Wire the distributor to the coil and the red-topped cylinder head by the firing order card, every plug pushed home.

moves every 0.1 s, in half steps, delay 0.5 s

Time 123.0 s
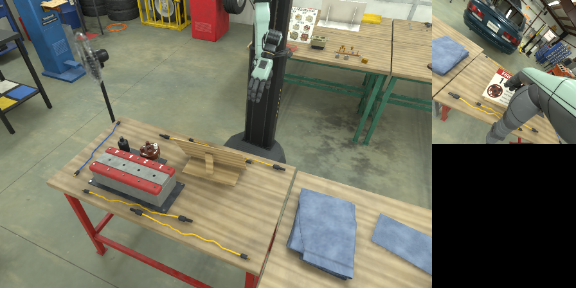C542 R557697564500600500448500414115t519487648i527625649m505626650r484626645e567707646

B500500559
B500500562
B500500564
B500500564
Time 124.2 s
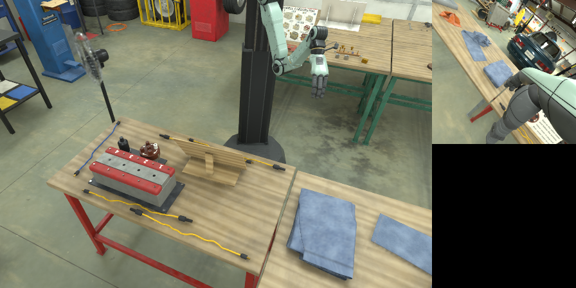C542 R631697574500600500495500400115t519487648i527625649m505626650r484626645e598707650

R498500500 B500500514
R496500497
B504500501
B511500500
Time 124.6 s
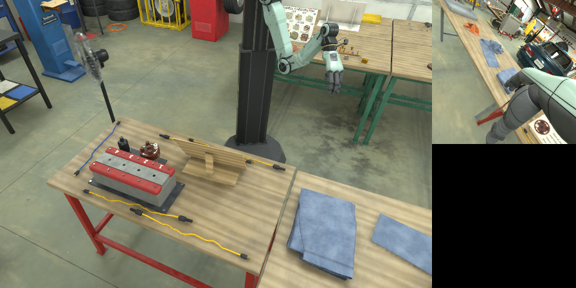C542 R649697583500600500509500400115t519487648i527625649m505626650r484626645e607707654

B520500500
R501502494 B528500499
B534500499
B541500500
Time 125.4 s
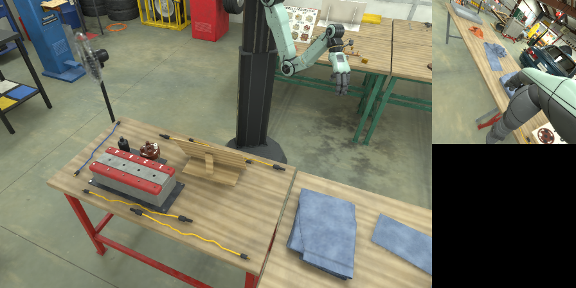C542 R655697575500600500513500401115t519487648i527625649m505626650r484626645e611707647

B561500500
B561500500
B561500500
B560500500
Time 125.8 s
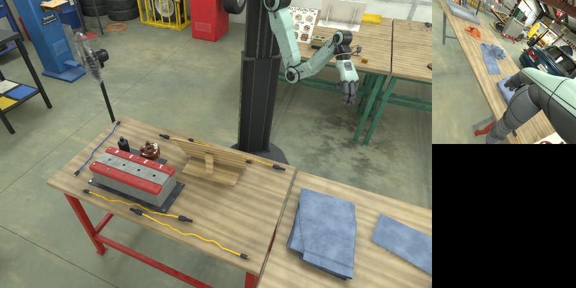C542 R658697554500600500513500401115t519487648i527625649m505626650r484626645e614707627

B557500501
B553500501
B549500500
B544500500
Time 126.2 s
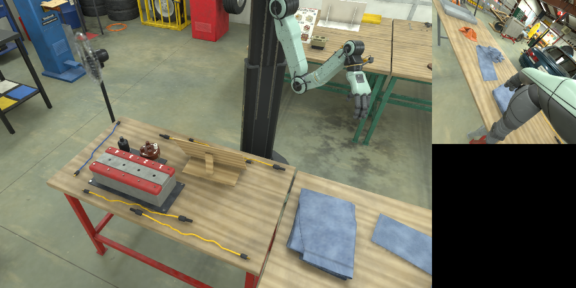C542 R661697527500600500513500401115t519487648i527625649m505626650r484626645e617707601

B538500500
B530500500
B523500500
B515500500
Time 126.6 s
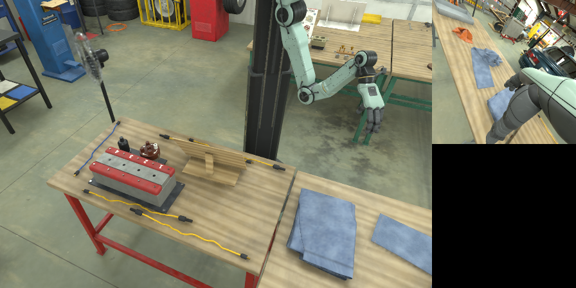C542 R665697502500600500513500401115t519487648i527625649m505626650r484626645e620707576

B507500500
hold
hold
hold
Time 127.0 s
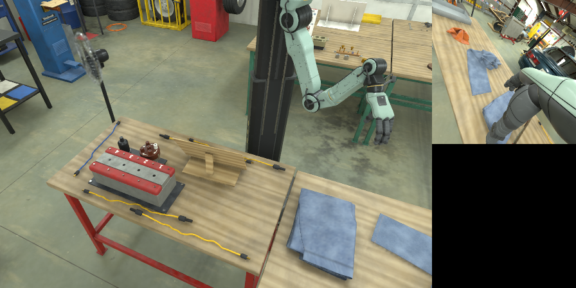C542 R667697487500600500513500401115t519487648i527625649m505626650r484626645e623707559

hold
hold
hold
R500506502e500508500
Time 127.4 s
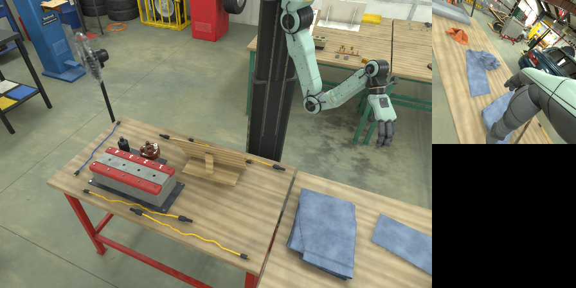C542 R667697484500600500513500401115t519487648i527625649m505626650r484626645e623707554

R500516502e500518500
R500528500e500528500
R500538498e500536500
R500546498e497542504
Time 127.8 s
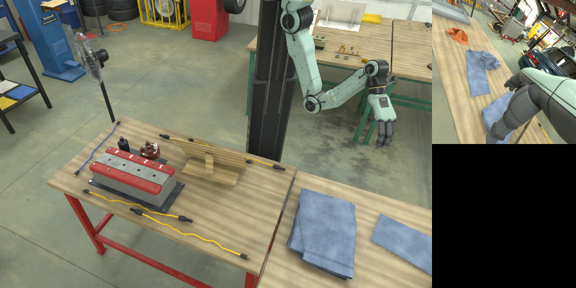C542 R667697484500600500513500401115t519487648i527625649m505626650r484626645e623707555

R500550500e495544505
R500544502e497542504
R500538502e500540500
R500538500e500540498
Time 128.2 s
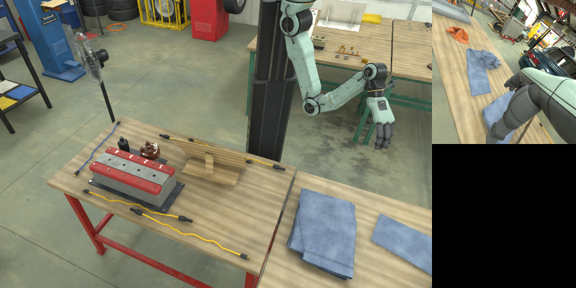C542 R667702485500600500513500401115t519487648i527625649m505626650r484626645e623710555

R500540498e500540498
R500542498e500540500
R500538500e500540500
R498538502e500540500
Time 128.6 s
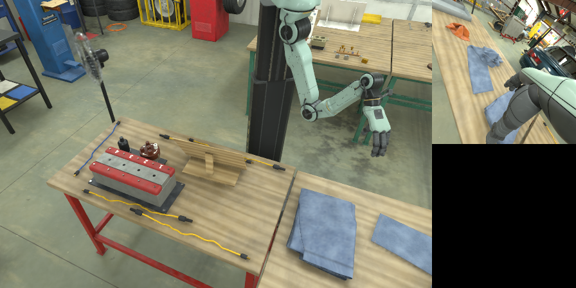C542 R667712485500600500513500401115t519487648i527625649m505626650r484626645e622720556

R498540502e500540500
R500542500e500542500
R500542500e500542500
R500540500e500540500
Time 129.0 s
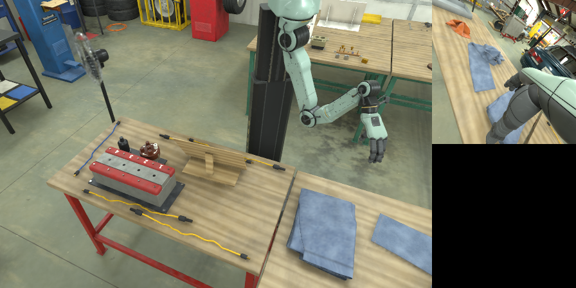C542 R667722484500600500513500401115t519487648i527625649m505626650r484626645e622729556

R500538500e500538498
R500538500e500538498
R500538500e500540498
R500540500e500540500
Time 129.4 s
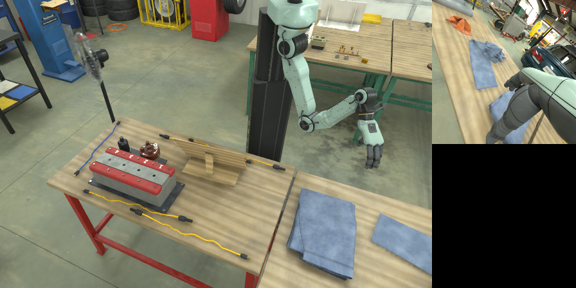C542 R667731484500600500513500401115t519487648i527625649m505626650r484626645e622738556

R500540500e500540500
R500534500e503538496
R500524500e507534493
R500514500e505520495
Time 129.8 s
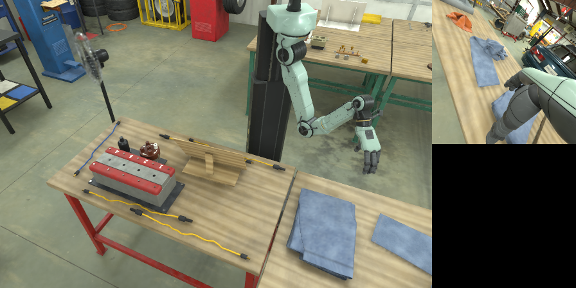C542 R667739484500600500513500401115t519487648i527625649m505626650r484626645e622747556

hold
hold
hold
hold
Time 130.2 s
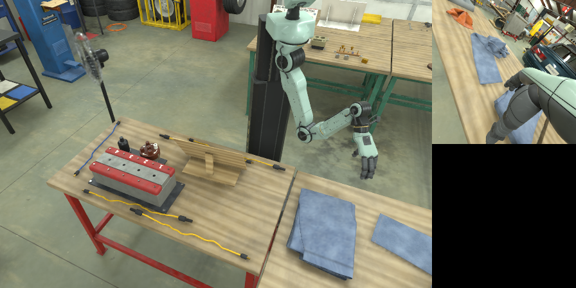C542 R667748484500600500513500401115t519487648i527625649m505626650r484626645e623756555

hold
E496500
E479500
E452500
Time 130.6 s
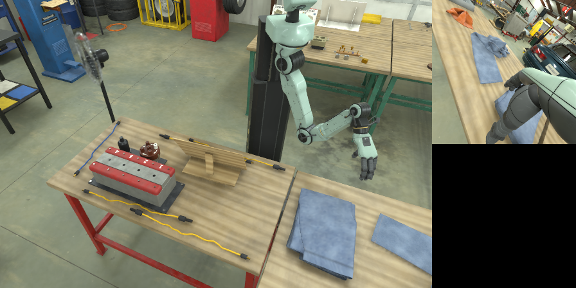C542 R667748484500600500513500401115t519487648i527625649m505626650r484626645e623758554

E421500
E392500
E369500
E353500
E347500
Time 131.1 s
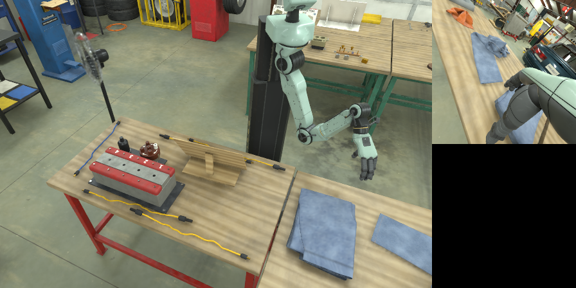C542 R667749484500600500513500401115t519487648i527625649m505626650r484626645e623758555

E351500
E364500
E386500
E416500
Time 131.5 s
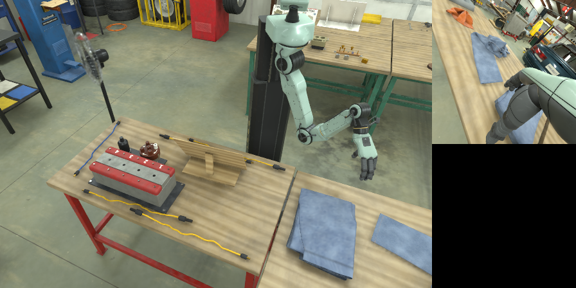C542 R667749484500600500513500401115t519487648i527625649m505626650r484626645e623758555

E450500
hold
hold
hold
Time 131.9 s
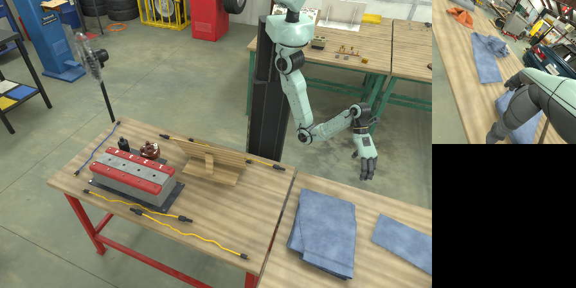C542 R667749484500600500513500401115t519487648i527625649m505626650r484626645e623758555

hold
hold
hold
hold
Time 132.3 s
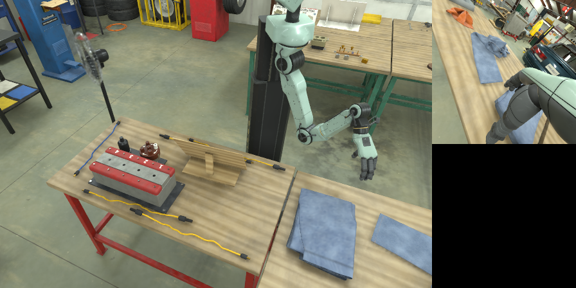C542 R667749484500600500513500401115t519487648i527625649m505626650r484626645e623758555

Ri499500500m500494500r500499500
Ri496500500m500466495r500479501
Ri494500500m501437471r500444487
Ri494500499m502440450r502427452
Rm503465449r503449440
Rm502489469r502480454
hold
Rm500499496r501499492
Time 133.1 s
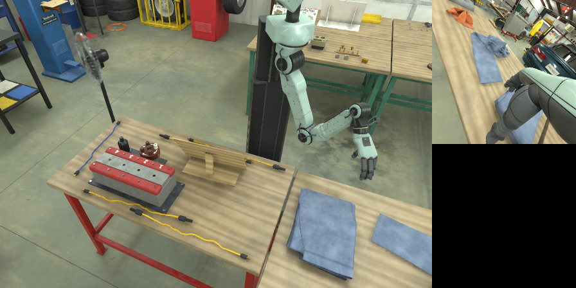C542 R667749484500600500513500401113t519487648i526625649m505614649r484621646e623758555

R498498499t500501500i499500500r500501495
R489490494493504495500t500504501i499497500r500501497
R477482487486506491500t500508501i500494500
R456482476485510488500t500510501i500491500
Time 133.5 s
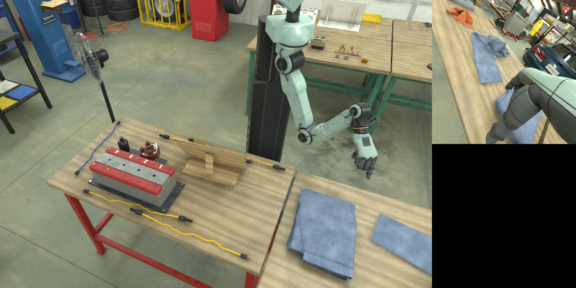C542 R667749485500600500513500401081t519487647i520620650m508554593r486548588e623758555

R433484461484514490500t500511500i500490499
R413488447489516494500t500510500i500490500
R401492439493516495500t500510500i500490500
R397496438497516497500t500511500i500490500
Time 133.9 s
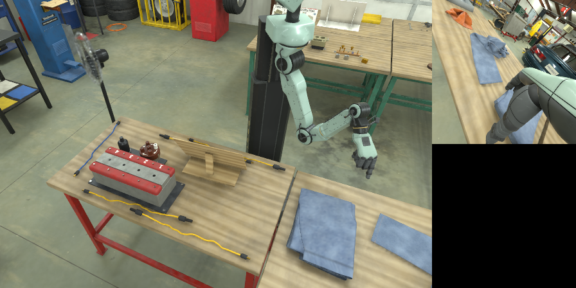C542 R666748484502600498512498401078t520489648i519619650m508553590r486549580e623759555

R395498439499518497500t500511500i500489500
R395498437500516500500t500511500i500489500
R395500437499516502500t500510500i500489500
R397502437500516500500t499510500i500489500
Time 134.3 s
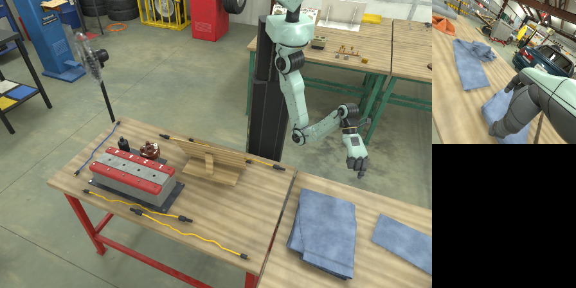C542 R652744475508599487502487401058t520502649i520606650m508553590r486549580e615761555

R396504439500514500500t500510500i500495500
R395504439500514500500t500501500
R395504439500514500500t501507499i501490498m500500499r500500499
R396506439500514500500t500499500i500498500m500500501r500499500
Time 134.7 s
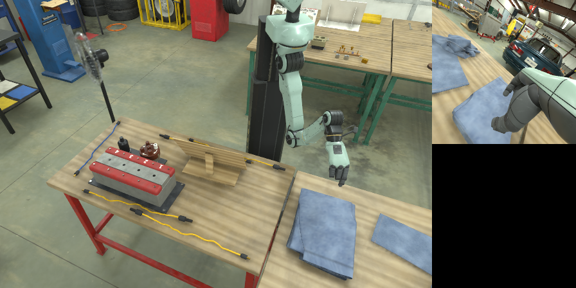C542 R629743461508599485489486402039t520515649i520593650m508552590r486549580e606760549

R396508439500514500500t500504500m500500501r500499500
R395508439500512500500t500505499i500498499m500501500r501500500
R395510439500512500500t501517497i502485496m500500497r500501497
R396512439500514500500t500501500i500501500m500501500r500501500
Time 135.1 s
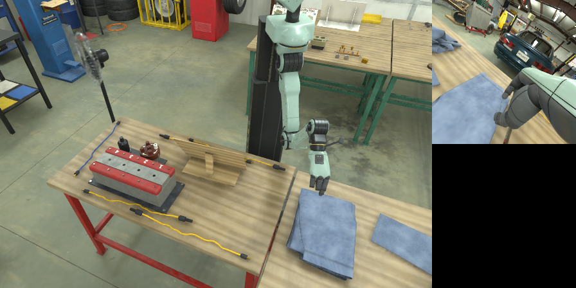C542 R605744447508599486478487403024t519526649i520584650m508552589r486549580e597757541

R396512441498514499500m500500501
R396512441499512497500
R396514439499512497500
R396516439499514497500
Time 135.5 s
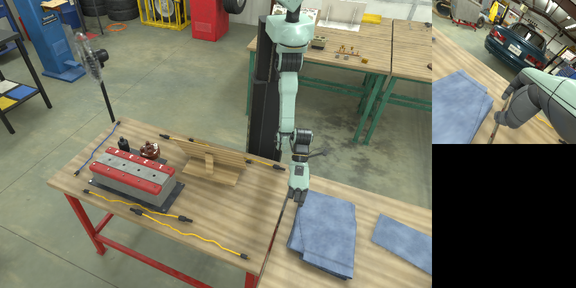C542 R582746434507599486469489406019t520529648i520581650m508552590r487548580e587753534

R396518439501514498500
R403520444501514498500
R413520447499514497500
R423522453499514497500
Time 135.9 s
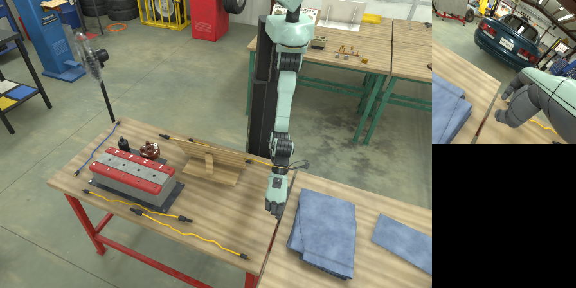C542 R558749421508599487460491409017t520531648i520581650m508553589r487549580e577746526

R435524457501514496500
R455526467502514494500
R477522477501510496500
R493514489501506498500
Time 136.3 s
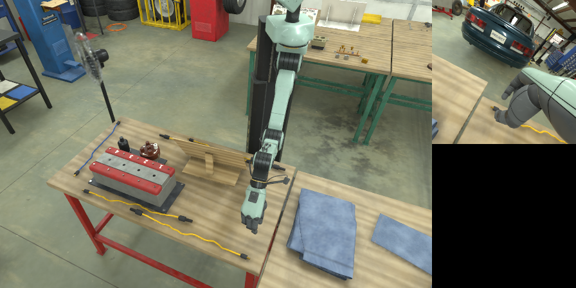C542 R535753408510599488451494413018t520530648i520581650m508553590r487549580e566734518

R501504496500504500500
hold
R503500499
hold
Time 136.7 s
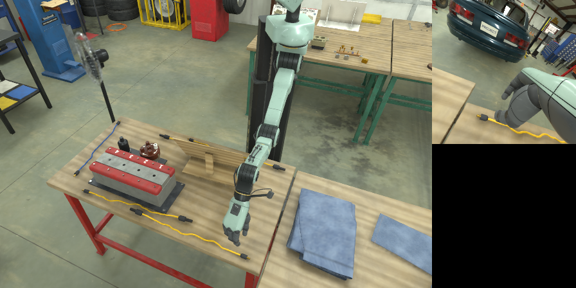C542 R520758399513599489442499419018t520530648i520581650m508553590r487549580e558722511

hold
hold
R500504500
R500518500e500516500
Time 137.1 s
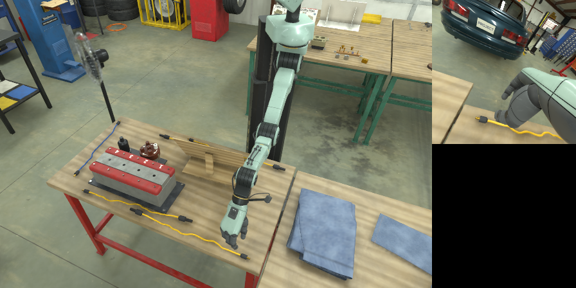C542 R519760398514598489439500421018t520530648i520581650m508553590r487549580e558719509

R500534500e500534500
R500546500e500542500
R500548500e500542500
R502542501e500540500
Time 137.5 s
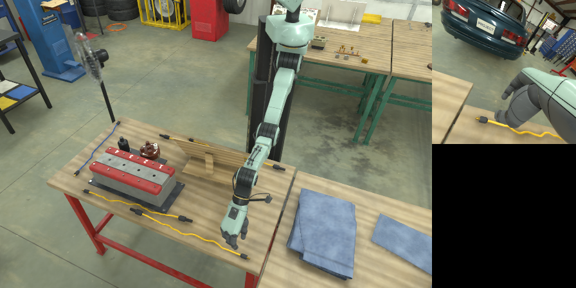C542 R519760398514598489439500421018t520530648i520581650m508553590r487549580e558719509

R502534501e500538500
R500522500e499534497
hold
hold
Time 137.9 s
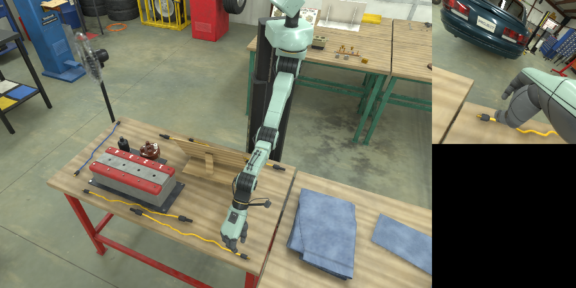C542 R519769398514598489439500421018t520530648i520581650m508553590r487549580e558725509

hold
hold
hold
R512524502
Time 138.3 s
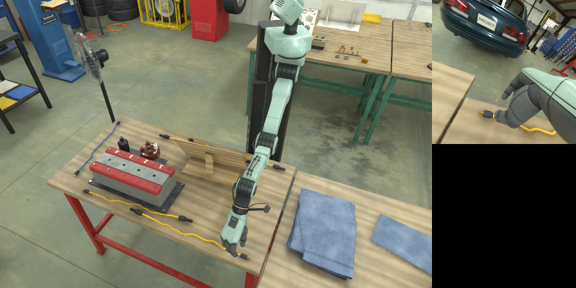C542 R519776398514598489439500421018t520530648i520581650m508553590r487549580e558734509

R524544504
R526550505
R519542500500500500500
R511534500
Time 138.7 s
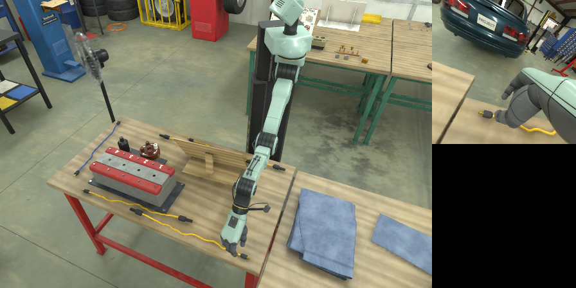C542 R519775398514598489439500421018t520530648i520581650m508553590r487549580e558734509

R504526499
R502518501
R502512501
hold
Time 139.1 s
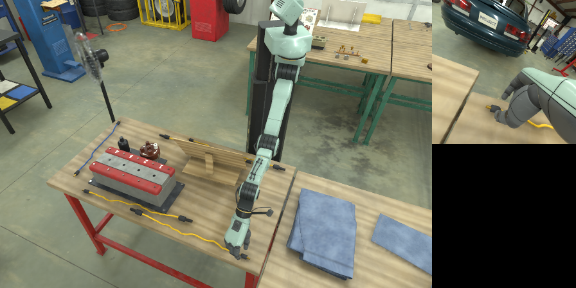C542 R523784398514598489439500421018t520530648i520581650m508553590r487549580e560738511

R500502500
hold
R500500500
R500500500
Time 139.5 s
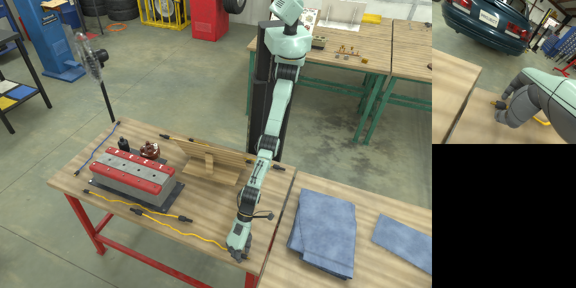C542 R524789398514598490439500421018t520530648i520581650m508553590r487549580e561740512

hold
Rt500502500i500499500
R500502500t500505500i500496500
hold
Rt500504500i500496500
Rt499504500i500496500
Ri500496500
Rt500504500i501496500
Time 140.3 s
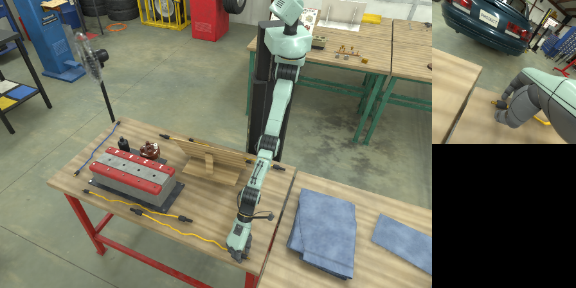C542 R524790398514598489439500421018t520530648i520581650m508553590r487549580e561740512

R500502500t500504500i500496500
Rt500504500i500496500
Rt500505499i500495499
Rt502519494i503482494m500500497r500500497
